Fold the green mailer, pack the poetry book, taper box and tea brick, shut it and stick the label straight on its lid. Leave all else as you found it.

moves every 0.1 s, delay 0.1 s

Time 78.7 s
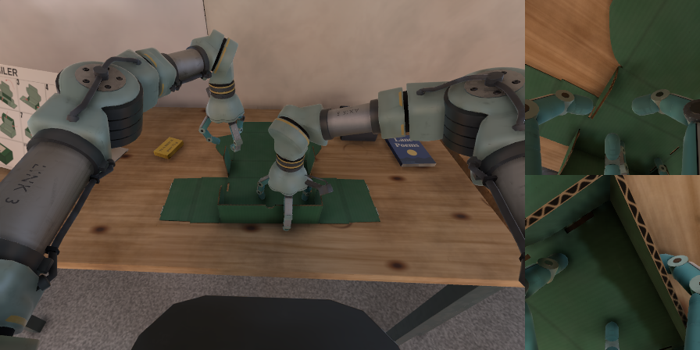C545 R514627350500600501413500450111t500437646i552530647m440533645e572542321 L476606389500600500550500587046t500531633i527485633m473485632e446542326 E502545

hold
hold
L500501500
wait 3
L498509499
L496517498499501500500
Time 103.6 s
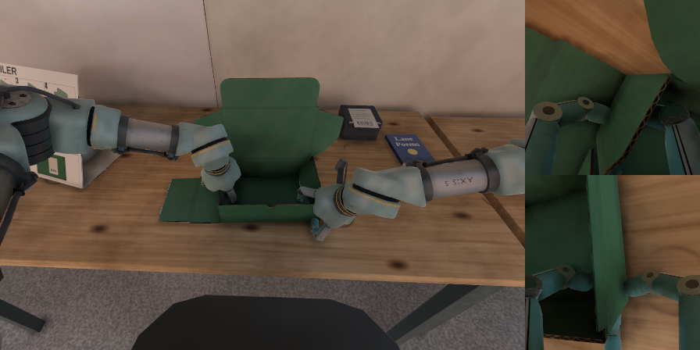C545 R532625344477585547574546451034t500470632i518511630m480512631e610550305 L475629367502593538550467580001t500507631i511495632m494498630e414547320 E502545

Rt500509496i496498498m506496496
Ri495497497
Rt500509496i494497497m505497497
Rt500510496m505496497
Ri493496496m506496497
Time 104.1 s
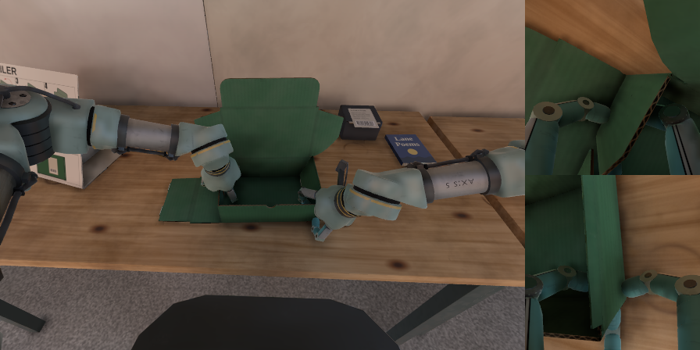C545 R532626343478585547574546451030t500471632i517509629m482510629e610551304 L475629367501593538550467580001t500507631i511495632m494498630e414547320 E502545

Rt500510496i493496495m507496496
Ri492495494m508496495
Rt500514495i488493493m512494494
hold
Ri487493492m513494493
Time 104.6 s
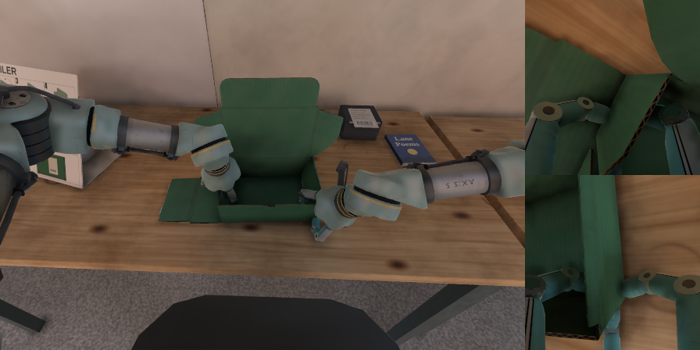C545 R532626343478586547574546451026t500475633i517508629m483508629e610551304 L474629367501593538550467580001t500507631i511495632m494498630e414547320 E502545

Rt500511494i486493490m514494491
Ri485493490
Rt500511494i485493489m513494491
Ri485492489
Rt500511493i484492488m512495492
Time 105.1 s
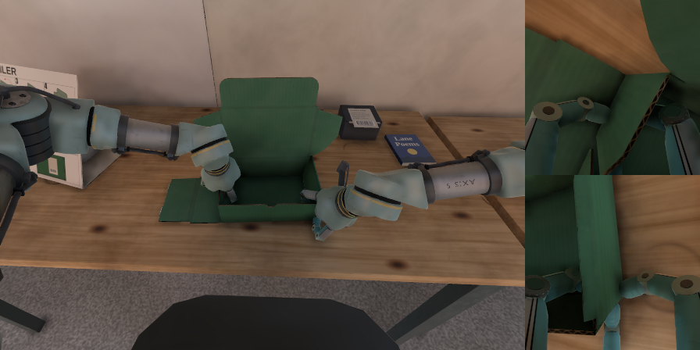C545 R532626343478586546574546450021t500478633i515508629m486507628e610551304 L474629367501593538550467580001t500507631i511495632m494498630e414547320 E502545

Rt500511493i484492487m513494491
hold
Ri483491487
hold
Rt500510494i483491486m514495491
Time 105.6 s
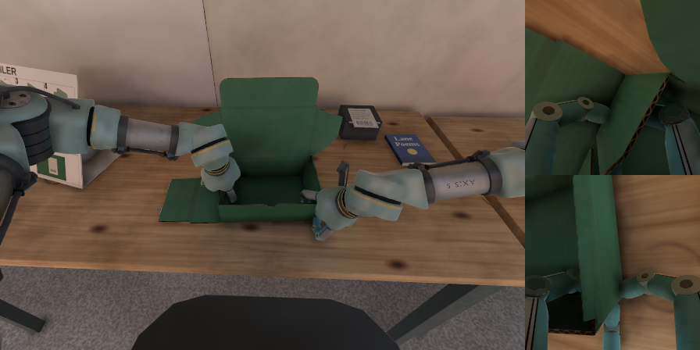C545 R533626343478586546574546450020t500478633i515507628m486507628e610551304 L474629367501593538550467580001t500507631i511495632m494498630e413547320 E502545

Ri483492486
hold
hold
Rm512496493
Rm509496495
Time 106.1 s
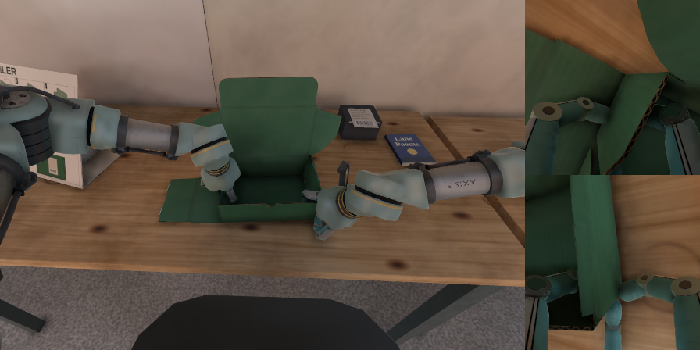C545 R533626343478586546574546450016t500479633i513508627m491506625e610551304 L474629367501593538550467580001t500507631i511495632m494498630e413547320 E502545

Ri486490488m507497497
Rt500509495
hold
Ri486490487
Ri486489487
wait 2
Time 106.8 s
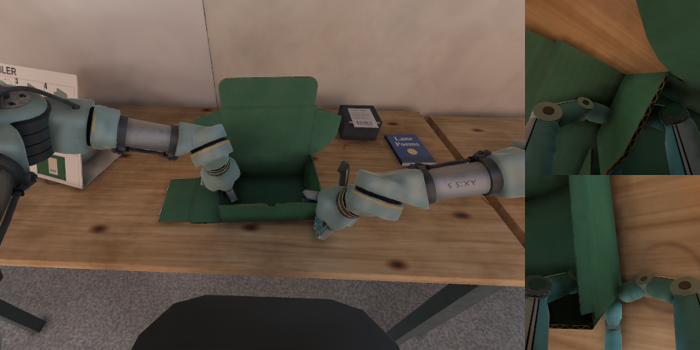C545 R533626343478586546574546450015t500480633i512508627m491506626e610551304 L474629367501593538550467580001t500507631i511495632m494498630e413547320 E502545

R497499501500500497500i486489486 L499506498t500497499i494503498m503501498
R497500501500500494500 L499500499500500500500t500501500i499500500m499500500
R497500501500500492500 L499496500t500502500i501499500m498499500
R497500500501500491500i486489486m507498498 L500491499t500503500i503499500m497498500
R499500499501500491500 L500481497t500503500i504498500m497498500
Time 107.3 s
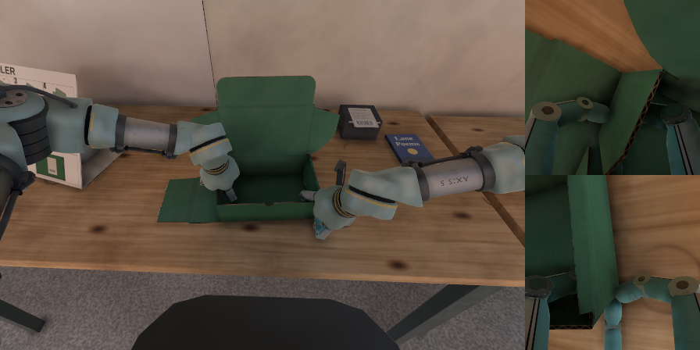C545 R533626343483587546576541450012t500480633i511506626m492505625e608549305 L474628367501593537550467580004t500509632i512494632m492497631e413546319 E502545

R500500498500500491500m505499498 L501469495t500508500i507496500m492495500
R500500498500500493500i489491488 L500455494t500508500i506496500m492495501
L503446493499499499500t500506501i502498501m494495502
L513447494496492495500t500503501
Rm504499499 L527455495492484490500i499500500
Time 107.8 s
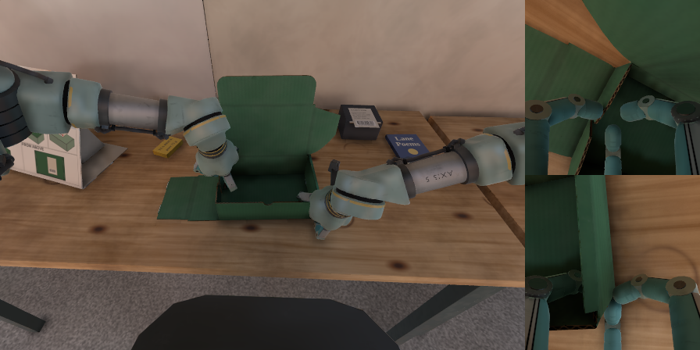C545 R533627343492588547580534451010t500480632i509504625m492505625e602546309 L475612365502593537549467580022t500519632i518490633m484491632e412537318 E502545

L539471497488476486500
L546484499486472484500
L547494500485470483500
L548496501486470482500
L547496500486470482500
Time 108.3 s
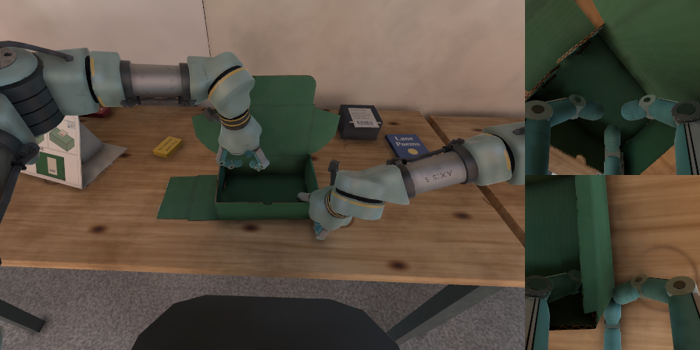C545 R533627343492588547580534451010t500480632i509504625m492504625e601546309 L492602364511597522510477597023t500519633i517491632m484490632e421535320 E502545

L548495500487471482500
L547495500486471482500
L547496499486471482500
L548497499486471483500
Rm504499499 L549499499488473485500
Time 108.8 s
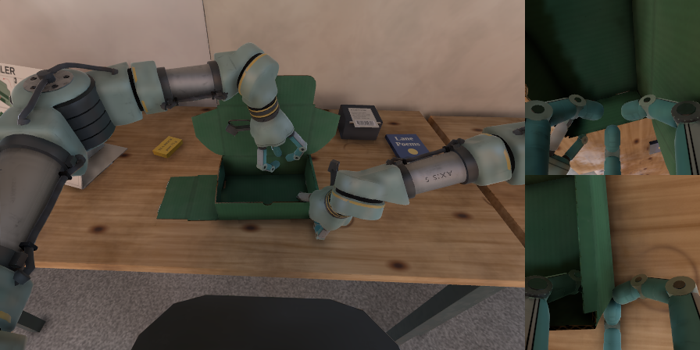C545 R533627343492588547580534451010t500480632i509504625m492504625e601546309 L513601364530595511463501593023t500519633i517491632m484490632e433544324 E502545

L546503500492481489500
Ri490491488 L541506500496489493500
Rm503499500 L526505499
L513502499
hold
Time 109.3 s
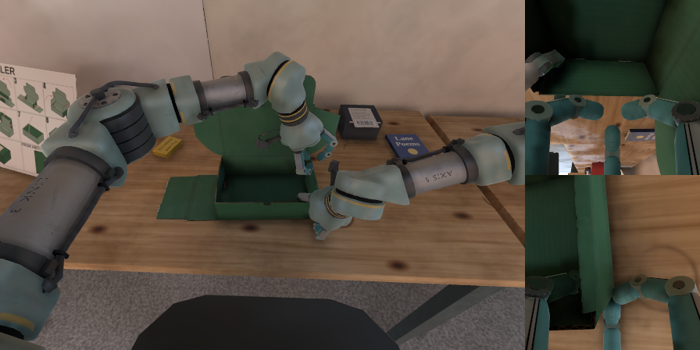C545 R533627343491588547580534451010t500480632i509503624m492504625e601546309 L531602364539591509445516582023t500519633i517491632m484490632e445551325 E502545

L499499499500500500500
hold
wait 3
L498498498
hold
hold
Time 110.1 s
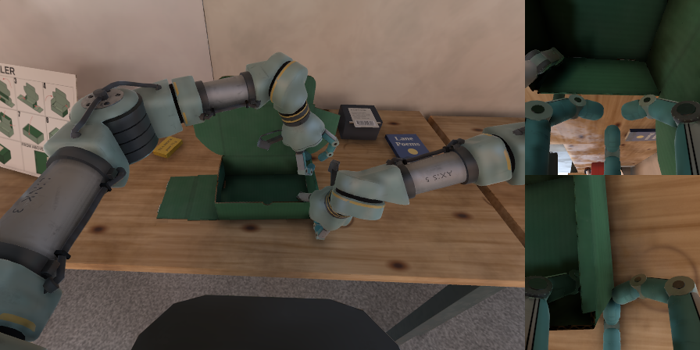C545 R533627343491588547580534451010t500480632i509503624m492504625e601546309 L531603365539591509445516582023t500519633i517491632m484490632e446551325 E502545

hold
L497502503t500496500i496502500m503502500
L495506507t500495500m504502500
L495511507t500495500i496502500m504503500
Rm502499500 L496512503t500496500i496502500m504503500
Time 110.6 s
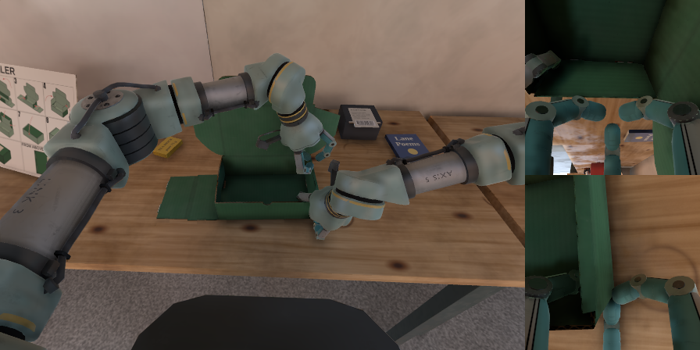C545 R533627343491588547580534451009t500480632i509503624m492504625e601546309 L530604366539591509444516582016t500515633i514492632m486492633e446551326 E502545

L498513499t500496500i496502500m504503500
L499512499t500496500i496502500m505502500
R500500499 L499513499t500496500i496502500m505502500
R500501499 L499513499t500495500i496502500m505502500
R500502499 L498514498t500495500i496503500m505503500
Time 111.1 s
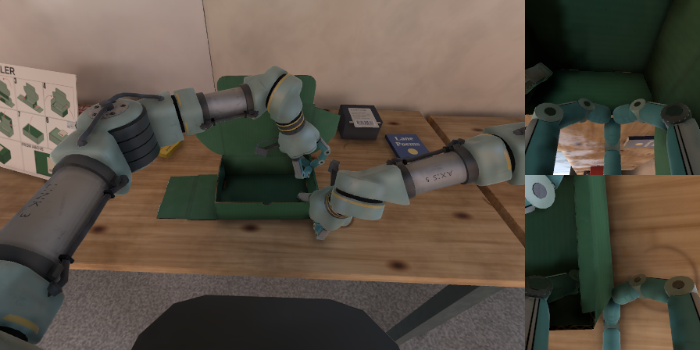C545 R533627343491588547580534451009t500480632i509503624m492503625e601546309 L530610367539591509445516582003t500509633i509495633m493495633e446555325 E502545

R500504499 L498515498t500496500i496503500
R501505499 L498520499t500498498i497501498m502502499
R501506499m502500501e499503501 L499524499t500497498i496502497m503502499
Rt500509495e499502501 L499524499
hold
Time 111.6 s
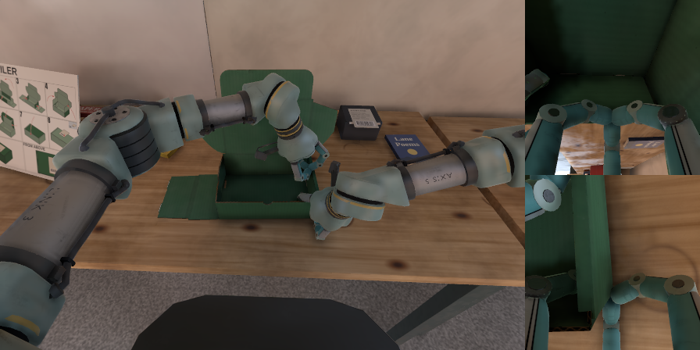C545 R533627344491588547580534451010t500480633i510502623m492503625e602547310 L530612368541591510445516582000t500507632i507496633m493495629e445558327 E502545

hold
Ri489494491m505498495
hold
Ri490494492m502499498 Lt500498499i497501498
hold
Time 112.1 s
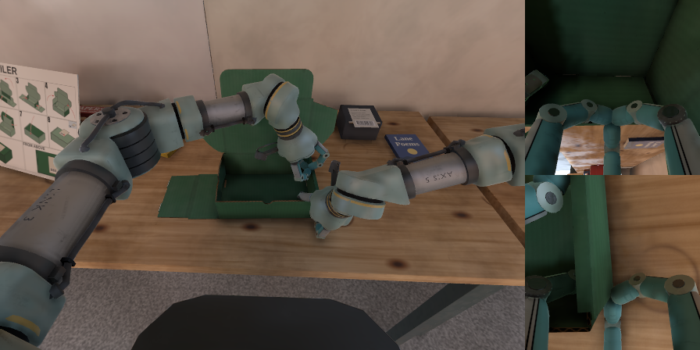C545 R533627344491588547580535451008t500480633i510502623m495503624e602547310 L530612368541591510445516582000t500507632i507496633m492495627e445558327 E502545

R500500501500500500500 Lt500499499
Rm503498498
hold
Ri491494493m501499499
R500500500500500500500i491495493m502498498 L499518498
hold
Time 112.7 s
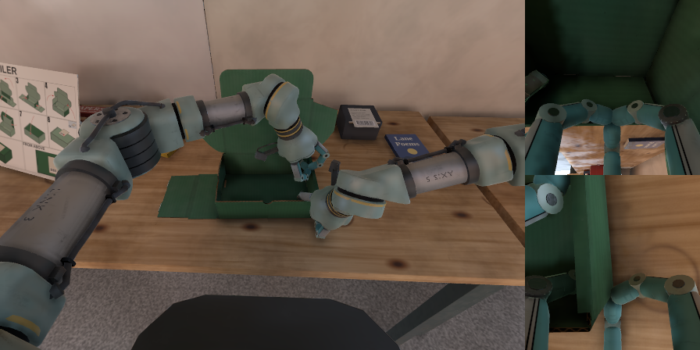C545 R533627344490588547580535451008t500480633i510502623m495503624e602546310 L530612368541591510445516582000t500507631i507496632m493495627e445558327 E502545

hold
Rt500515494i486492492m508494495
Rt500511496i489494495m506495496 L499516498t500499500i498500499
Rt500503498i496498498m502498498 L499508498499500501500t500505501i503497500m498500505
R500501501t500499499i500500499m499500499 L498497499500500500500t500517503i513491501m488493506
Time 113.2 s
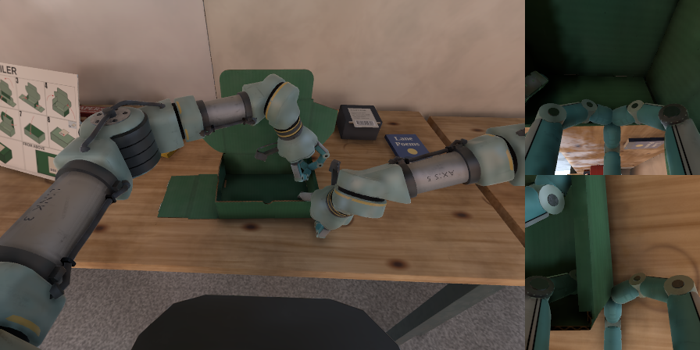C545 R533627344490588546580535451007t500481634i509502624m495503625e603546310 L530612368541591510445516582000t500507632i507496632m493495627e446558327 E502545

Rt500497498i502501499m498501499 L498484499t500522501i518488500m481489505
R500498500t500496499i503502500m497502500 L496471499501501500500t500519501i517490500m480488505
R500483498501501498500t500496499i504502500m496502500 L481462497503507503500m485492502
R500465497t500494501i507506505m488507505 L461464496506514506500m495497501
R497449499500503500500t500496500i508507507m488507507 L440473495509521510500t500501500i502500500
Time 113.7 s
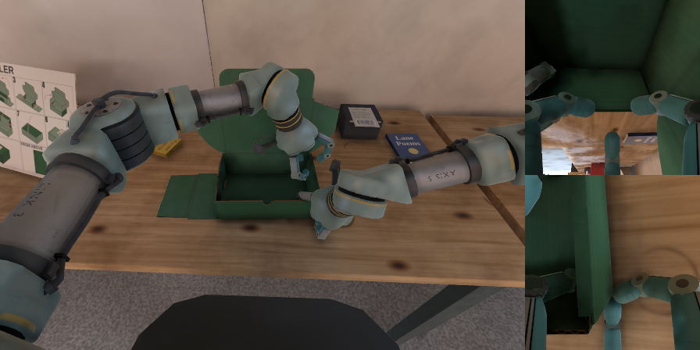C545 R533626342491588546580534450014t500476633i512504623m492505624e602545308 L528605366541591510446515583046t500531634i526484632m473484633e443553325 E502545

R495445501498507502500t500499500i507507507m490506506 L427482496510525512500t500499499
R490455506494516506500i505505505m494504504 L422488496511527513500
R486467510491525508500t500502500i503503503m496502502e485483506 L421491496510528513500
R482480513488532511500 L421495496509529512500
R481486514488535511500i501501501 L420498497507529512500
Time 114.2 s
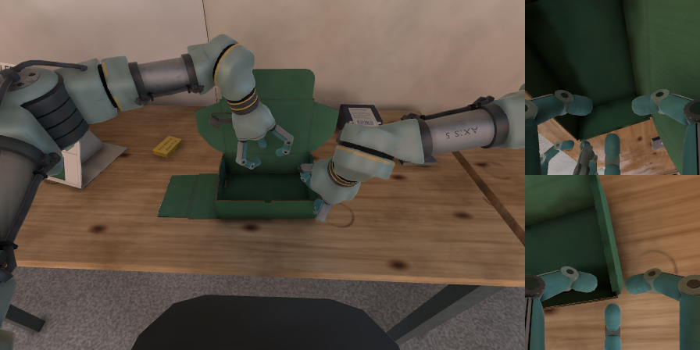C545 R531607344494590543569535437034t500473633i521512632m479512632e601533307 L499597366529595511478495597048t500531633i528484632m472484633e422542322 E502545

R482490513488535512500 L420504496503530511500
R482491513488535512500i501500500 L422509496500530510500
R483492513488534512500i501500500 L423513496498530509500
R482494514488535511500 L425516497498529509500
R481500516487535508500 L432522497498525508500
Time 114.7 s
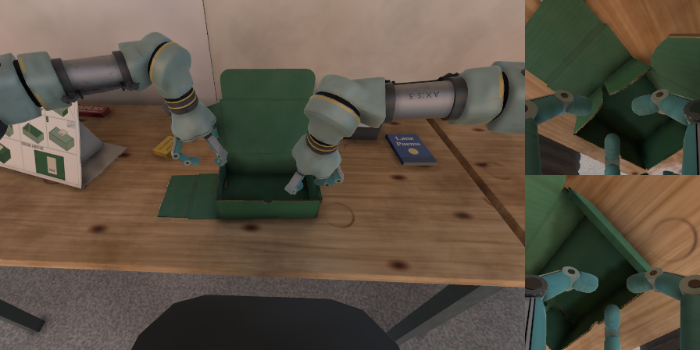C545 R523602350496596528521528406035t500474633i522513633m478513632e592535312 L464600364518598506523490597048t500531633i528484632m472484633e402538313 E502545

R479508517486535505500 L443529497499519506500
R478518519485535502500 L457537498499512504500
R478527520485534500500 L469541499
R481538517488528499500 L479541499
R487546512491520499500 L485537499
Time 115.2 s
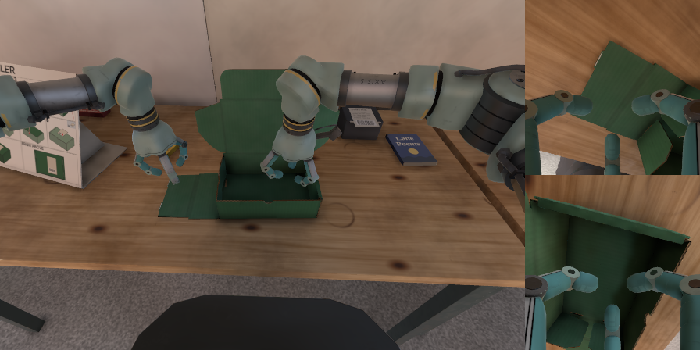C545 R515607358499600508468507405035t500474633i522513633m478513632e577541319 L440613363511599500549495587048t500531633i528484632m472484633e392543307 E502545

R494548505496511500500 L491530498
R499543502 L496523498
R501533499 L500519498
R501526499 L501516499
R500521499 L501511499
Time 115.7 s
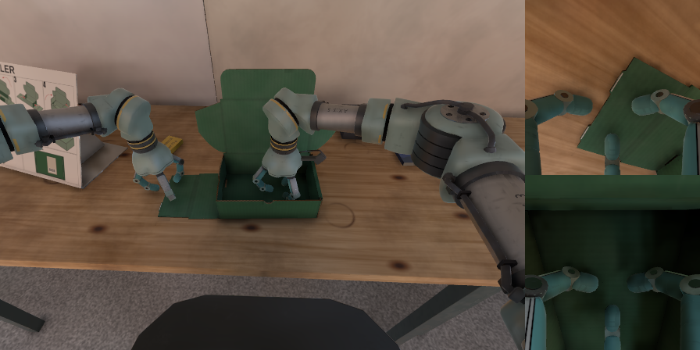C545 R511626361500600500451500413035t500474633i522513633m478513632e569554321 L436627363510599500549495587048t500531633i528484632m472484633e391550306 E502545

R500518499500500500500
R500516499 L501502499i500500501m500501500
R501516499t500499501m499501502
Rt500500501i499500501m501500501
Rt500503500i496498500m504498500
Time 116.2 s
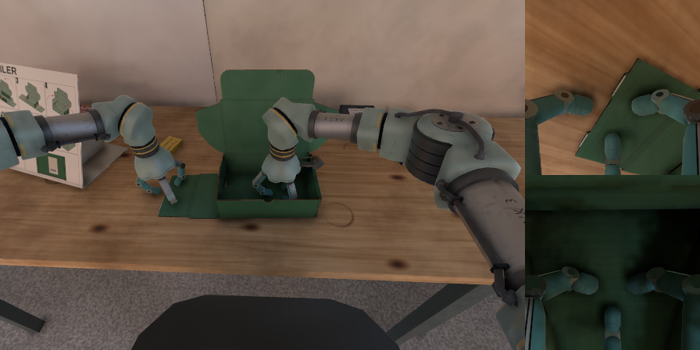C545 R511630362500600501451501413035t500475631i523513630m478513630e568557323 L436629364510599500549495587047t500531633i528485632m473484633e391552308 E502545

Rt500505499i493496498m507496498
Rt500506499i491495497m509494497 Li500499502
R501513497i493496499m506496499 L503501501
Rt500502502i498499501m502498501 L506500502t500501500
Rt500499505i501501504m497501504 L509501502m501500500
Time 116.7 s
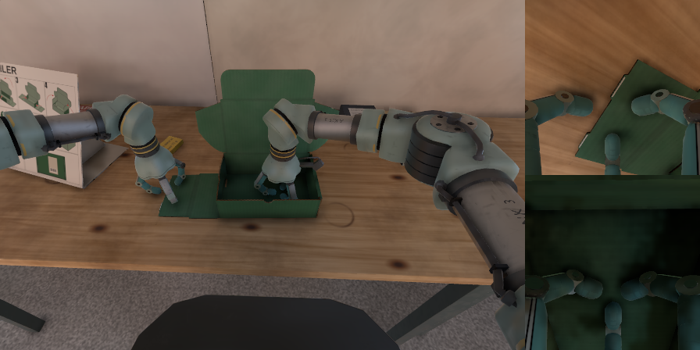C545 R511631363500600501451501413019t500480626i515509626m486509626e567558322 L436629364510599500549495587047t500531633i527484632m472484633e391552308 E502545

Rt500497505i503502505m495502505 L510501501
Rt500496505i505503505m494503505 L510501500
Rt500495505 L510501500
Ri506504505m493504505 L508501499500500499500
Rt500495505
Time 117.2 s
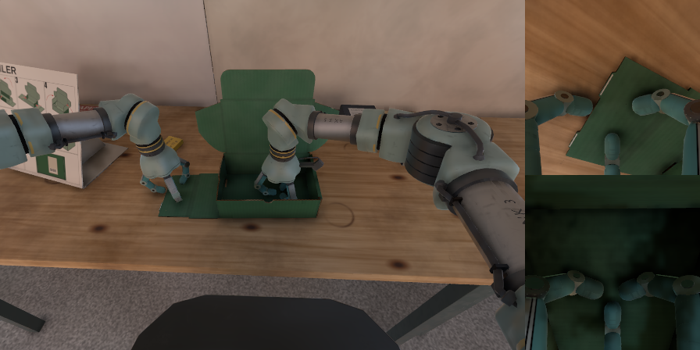C545 R511631362500600501451501413018t500481627i514508627m486508627e568558322 L439629365510600500549495587047t500532633i527484632m473484633e393552310 E502545

Rt500494505i507505505m492504505 Li501501502
hold
hold
Rm493504505 L504502500
Ri506504505 L506502500
hold
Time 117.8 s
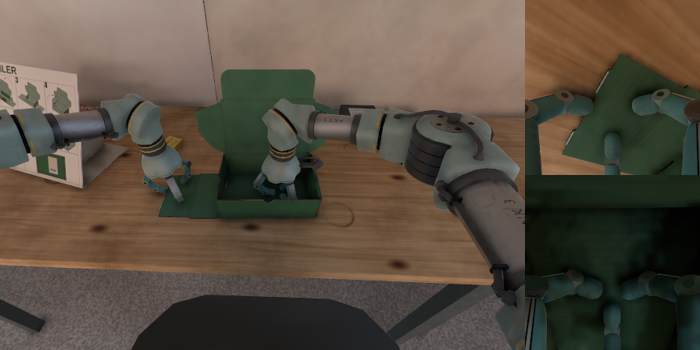C545 R511630362500600501451501413021t500480627i516508627m484509627e568558322 L440629365510599500548495587047t500532633i528484633m473484633e394552310 E502545

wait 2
L503502499i498502501
Li498503501
Li497503501
L504502499
L504502499500500498500
L504500499500500492500i496504501
L503498499500500484500
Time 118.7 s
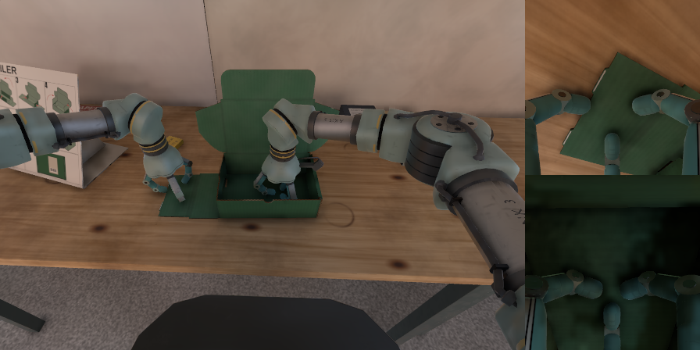C545 R511630362500600501451501413021t500480627i516508627m484508627e568558322 L441629365510599501548495587049t500532633i530483633m473484633e394552310 E502545

L501496499499500478500i495505500
L500494499500501476500i494505500
L500492499500501477500
L501490500500501480500i493505499
L504486500500500484500
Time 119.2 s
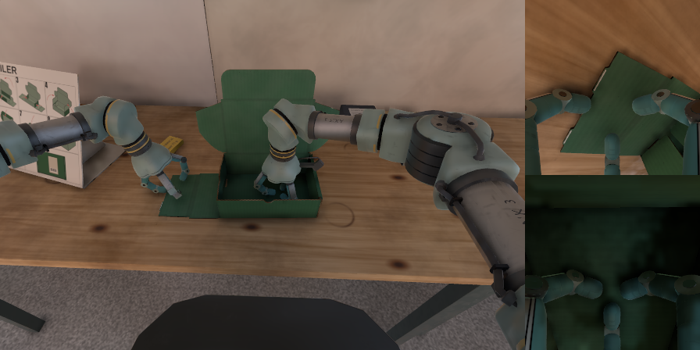C545 R511630362500600501451501413021t500480627i516508627m484508627e568558322 L440626365536593501545482587049t500532633i530483634m473484633e387557304 E502545

L506482500500500489500i492505498
L510478499i492506497
L513476499i490506496
L517476499i490507496
L520477500i489507496
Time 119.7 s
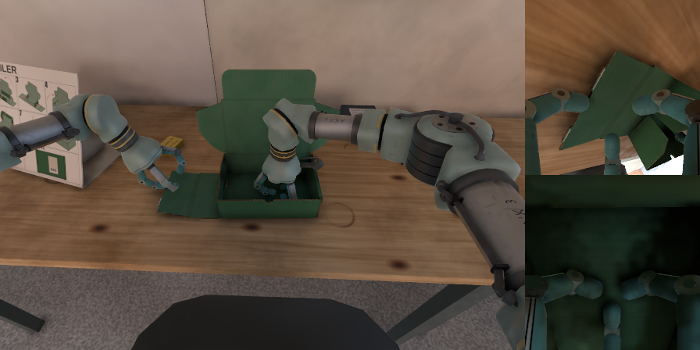C545 R511630362500600501451501413021t500480627i516508627m484508627e569558322 L441619365549587501542476587050t500532633i531482635m473484633e384558301 E502545

L524480499i489507496
L526482499
L527486499
L525489500t500499500i499501502
L518493500500500499500i501500503
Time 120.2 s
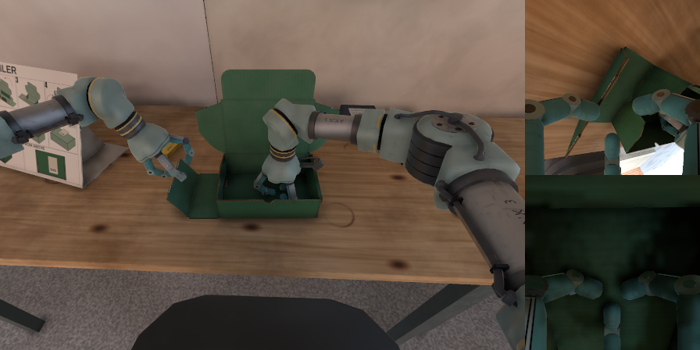C545 R511630362500600501451501413021t500480627i516508627m484509627e568558322 L449611365549587501542475587042t500532633i520489629m473484633e386554303 E502545

Li503498503
Li505498504
Li506497504
Li507497504
Li508496504
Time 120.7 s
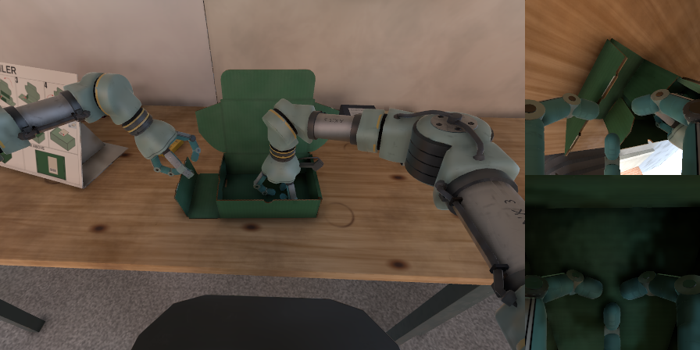C545 R511630362500600501451501413021t500480627i516508627m484509627e568558322 L453609365550587501542475587042t500531633i521488630m473484633e387553305 E502545

L489502497i508496504
L470505494i508496504
L457516489i507496504
L458527486500500500500i502498501
L474536483500500502500i498500499
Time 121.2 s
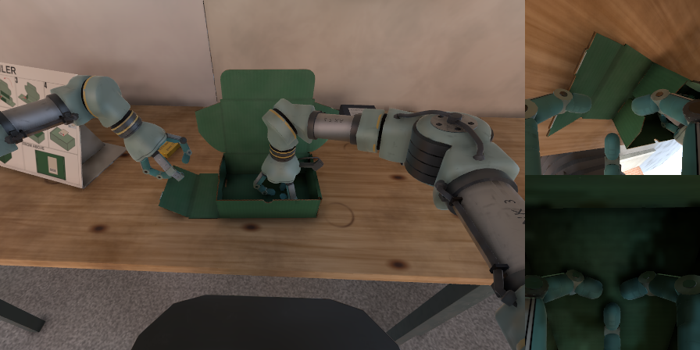C545 R510630362500600501451501413021t500480627i516508627m484509627e568558322 L445611363550587501542475587049t500531633i530483635m473484633e383554301 E502545

L493540481500500505500i497501498
L513532481500500508500i497501498
L528520482500500512500i498501499e511497512
L537508486500500513500
L538503490500500513500
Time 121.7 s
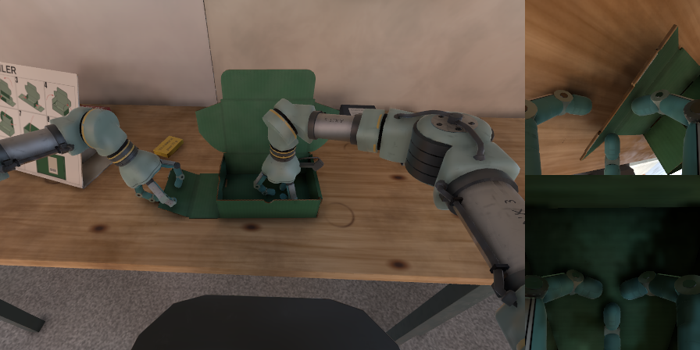C545 R511630362500600501451501413021t500480627i516508627m484509627e568558322 L442625356543590501544478587047t500531633i528484633m473484633e380559297 E502545

L528501494500500509500
L515500497
L507493499500500499500
L506486500499500494500
L510477500500500492500
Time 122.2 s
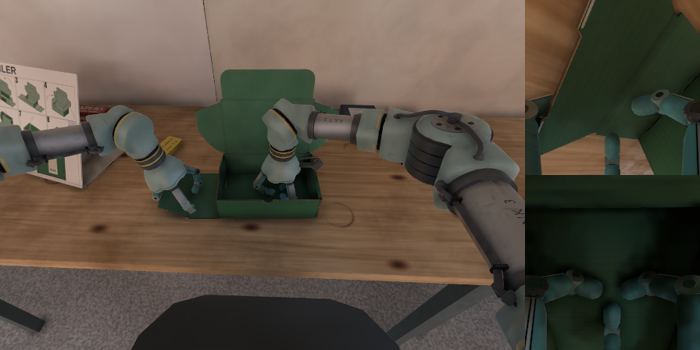C545 R510630362500600501451501413021t500480627i516508627m484509627e567558322 L452626353532595501546484587047t500531633i527484633m473484633e385556303 E502545

L513471500500500492500
L518468500
L523467500500500499500
L529469500500500502500
L532471500499500505500i497502499
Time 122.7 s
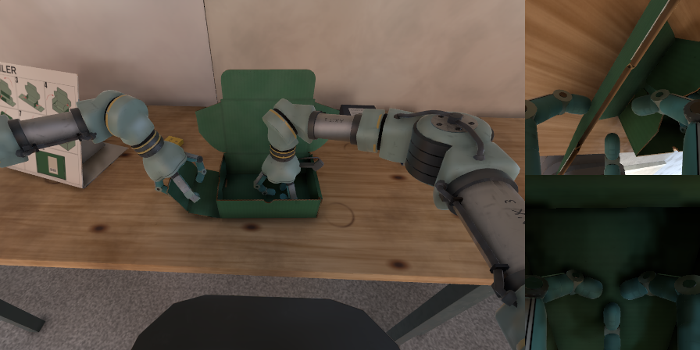C545 R511630362500600501451501413021t500480627i516508627m484509627e568558322 L458615353540592501544480587048t500531633i529483633m473484633e385553303 E502545

L536475500499500507500
L539480500500500509500
L541486500500500510500i496502499
L542490500500500510500i497502499
L533495500500500507500i497502499
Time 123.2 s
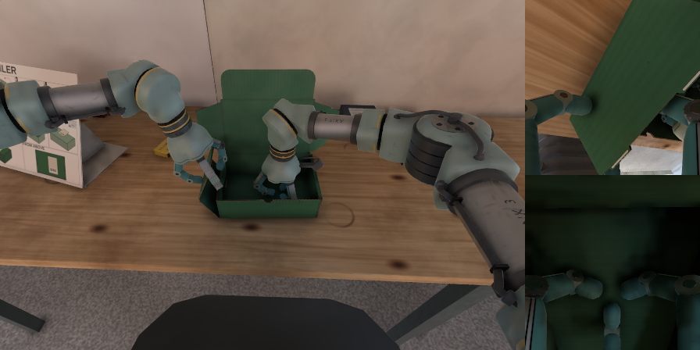C545 R511630362500600501451501413021t500480627i516508627m484509627e568558322 L472605353531595501546485587047t500531633i528484633m473484633e398544312 E502545

L519497500
L495495498500500496500
L475490494500500487500
L460486491500500480500
L454484489500500477500
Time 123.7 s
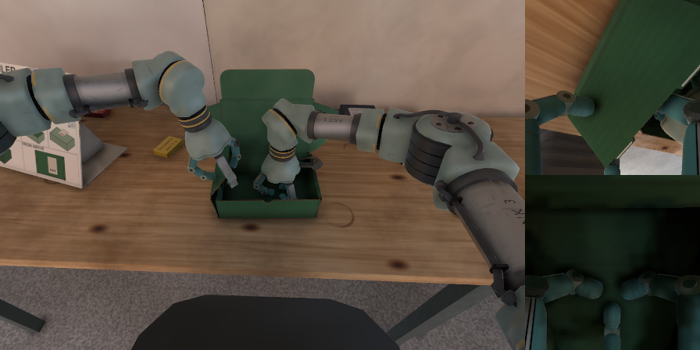C545 R510630362500600501451501413021t500480627i516508627m484509627e567558322 L477602353529596500546485587045t500531633i526485632m473484633e401542314 E502545

L449486487500502477500i500500501
L445489485499504479500i501499501
L441493482499506480500
L439497480499507482500i501499500
L449513482499507485500
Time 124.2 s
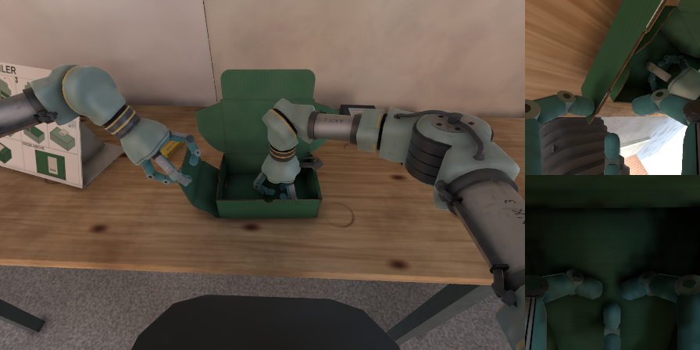C545 R511630362500600501451501413022t500480627i516508627m484509627e568558322 L456596347558581499542471586046t500531633i526485633m473484633e376552294 E502545

L465532486499505490500
L485551491500503494500
L498560494e501522499
L503549496
L504528498
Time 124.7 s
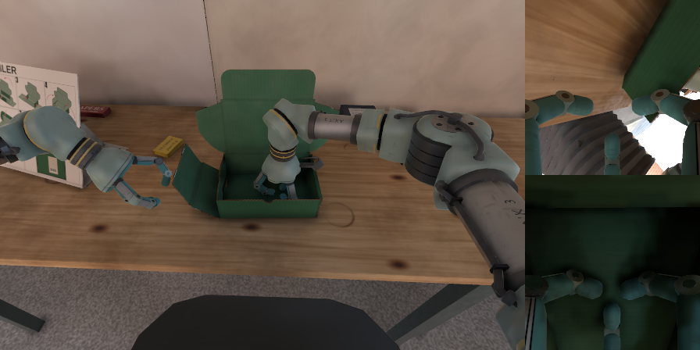C545 R511630362500600501451501413022t500480627i516508627m484509627e568558322 L442610341570571494543465583046t500531633i527484633m473484633e369561282 E502545

hold
hold
hold
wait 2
L502499501
L503499501
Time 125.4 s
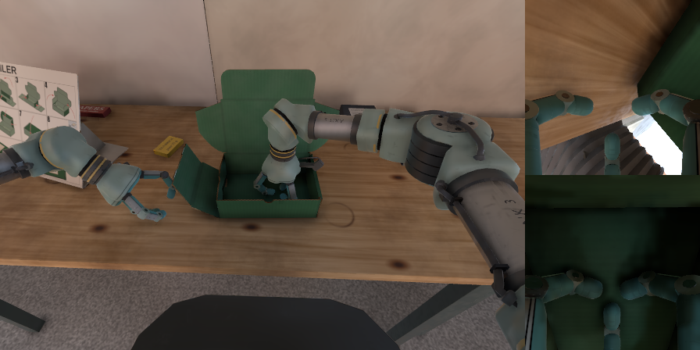C545 R511630362500600501451501413022t500480627i516508627m484509627e568558322 L442618340570571494543465583046t500531633i527484633m473484633e369563283 E502545

hold
hold
hold
L500481495500501500500t500503503i505497506m495497506
L501465491501501499500t500508510i511494514m489494514
L513457492503501498500t500514513i511494512m489494512
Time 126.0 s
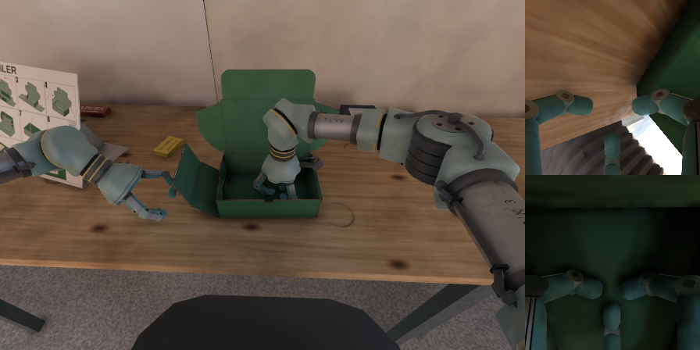C545 R511630362500600501451501413022t500480627i516508627m484509627e568558322 L443617340570571494543465583049t500532633i528484634m472483634e369562283 E502545

L528465496505501498500i507496507m493496507
L542477502510500498500
L547486505515499498500
L542494506518499497500t500501499
L533499505517500497500
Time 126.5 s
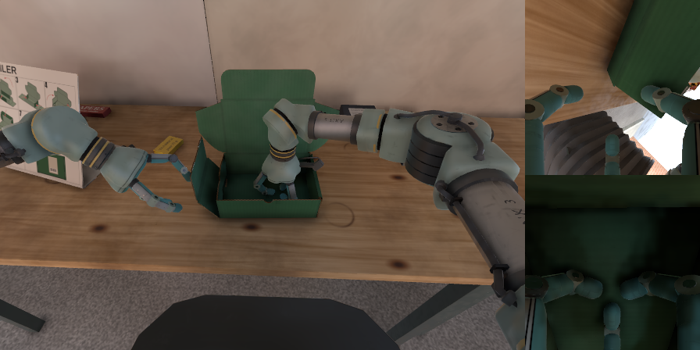C545 R511630362500600501451501413022t500480627i516508627m484509627e568558322 L454603340572570501543455578075t500545647i540477647m461477646e369559284 E502545

L526502505516501497500
L524503505516501498500t500502500
L523505506517501498500
L522506507517501499500
L521508508518501500500
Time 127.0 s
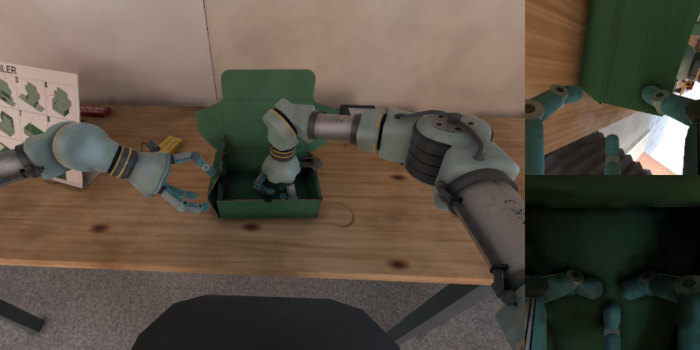C545 R511630362500600501451501413022t500480627i516508627m484509627e568558322 L466604343574565518541435564075t500546646i540477647m461477647e371562285 E502545

L520507508517501501500t500501501
L518507508513502504500
L515507508508503507500e512496517
L513507508505503511500e515492521
L511507508504503513500
